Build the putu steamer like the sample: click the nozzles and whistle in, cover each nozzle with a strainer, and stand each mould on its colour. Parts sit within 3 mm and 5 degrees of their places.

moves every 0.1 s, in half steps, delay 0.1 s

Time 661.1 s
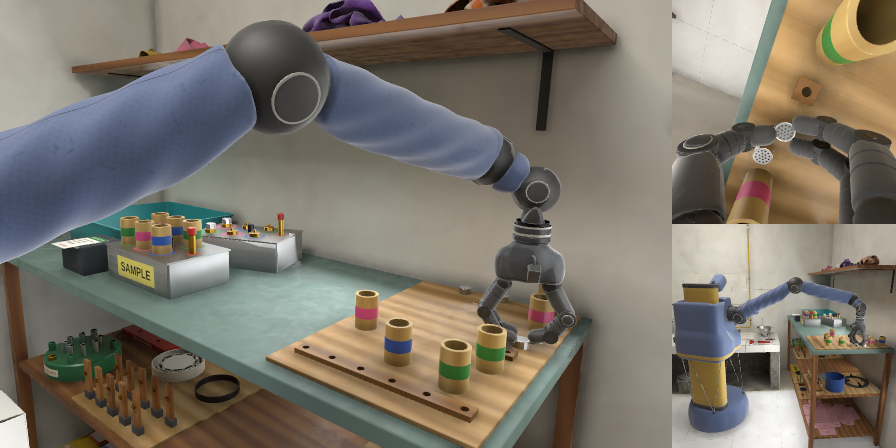C511 R582591442500600500406500534016t500480658i515518660m485518660e480488382

Rm500496498
hold
hold
R496490499t500504498
R493480501t500503498i500497498m500497498
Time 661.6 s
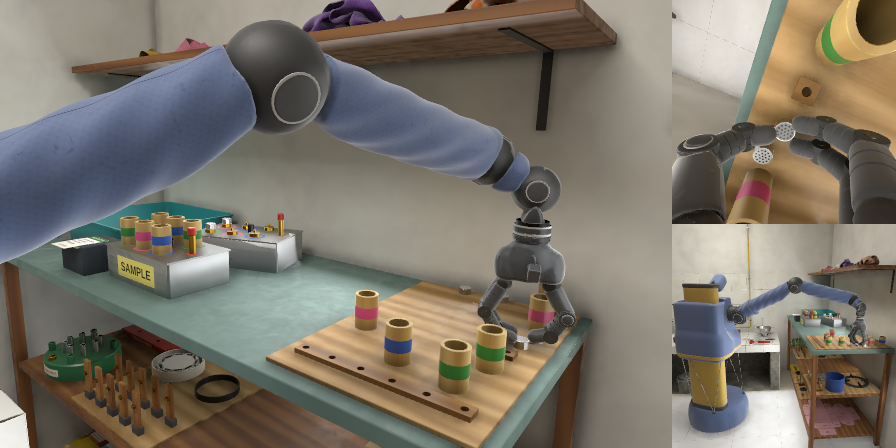C511 R582591442500600500406500534015t500480659i515518660m485518660e480488382

R477468519m500497499
R458460540
R438464560t500503499i500498499m500498499
R427470571
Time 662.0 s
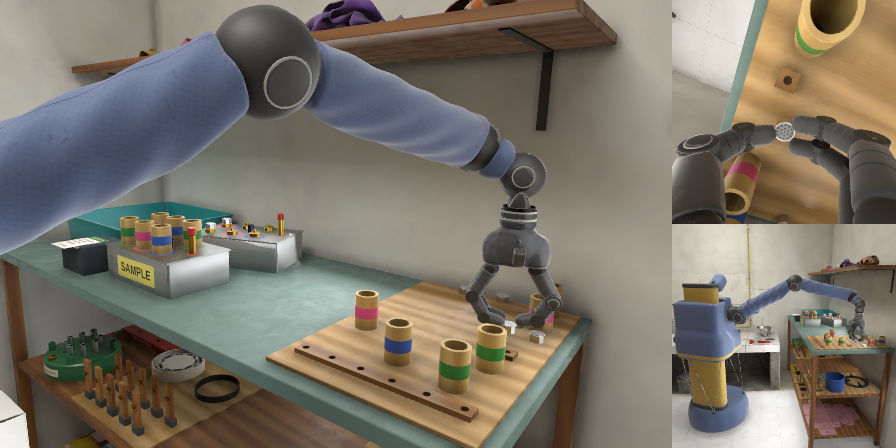C511 R576584448500600500406500534016t500479659i515518660m485517660e478484383

R422478578
R422476578
R422476575
R421476577
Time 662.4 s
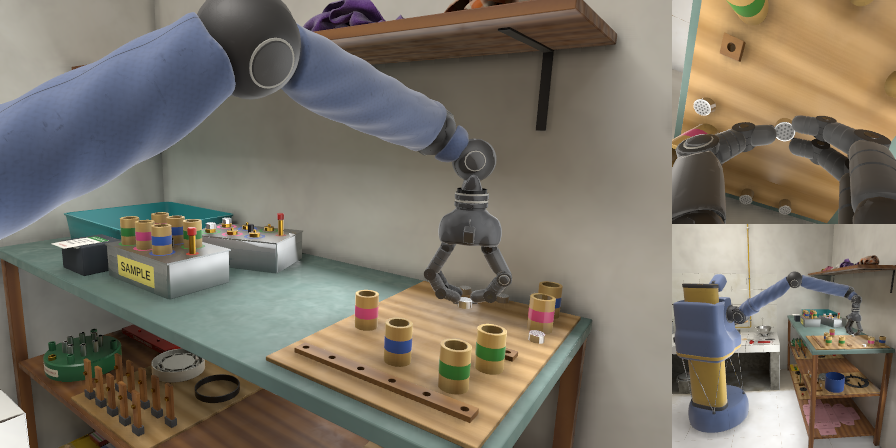C511 R560580465500600499406501534016t500479659i515518660m485517660e472478388

R421478577
R422478575
R422476578
R422476575
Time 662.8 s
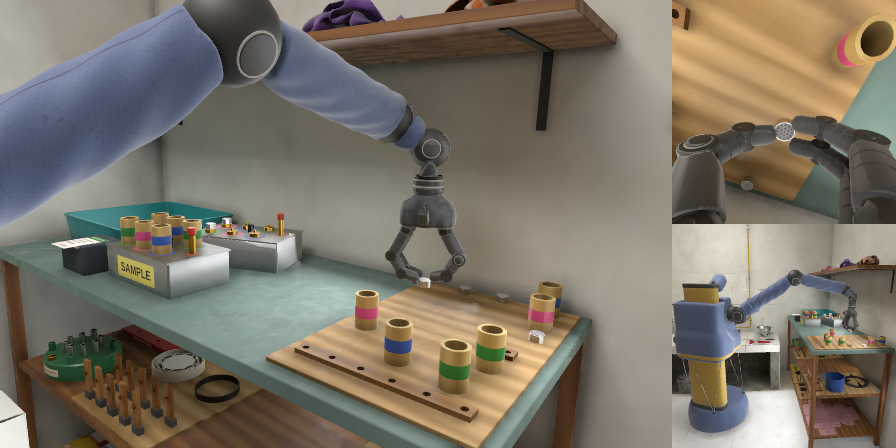C511 R543575482500600499406501534016t500479659i515518660m485517660e466474395

R422476575
R422476575
R422476575
R422476575
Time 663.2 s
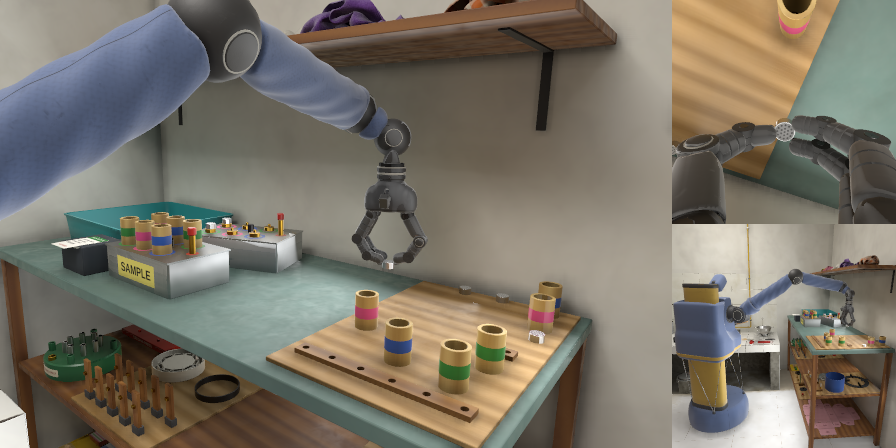C511 R527571499500600499406501534016t500479659i515518660m485517660e459472404

R422476575
R422476575
R422476575
R422474578
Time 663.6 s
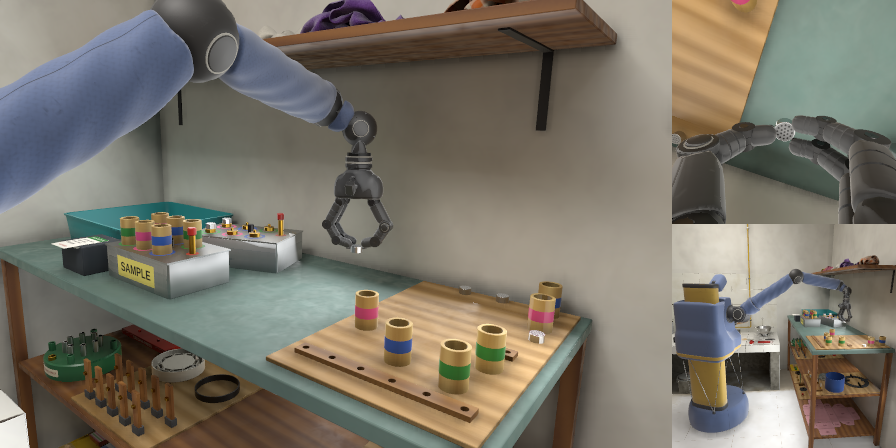C511 R511567515500600499406501534016t500480659i515518660m485517660e449471415

R422476575
R424476574
R424474574
R422474575
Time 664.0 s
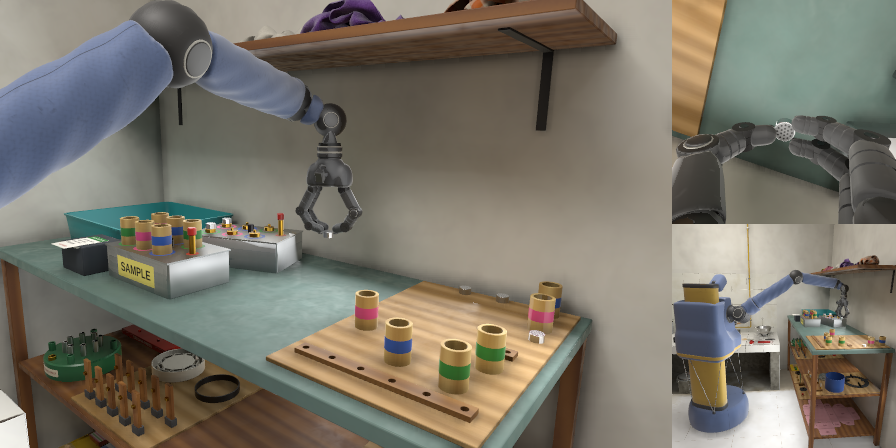C511 R494562532500600499406501534016t500480659i515518660m485517660e437472429

R422476575
R422476575
R424476574503500500500
R422476575
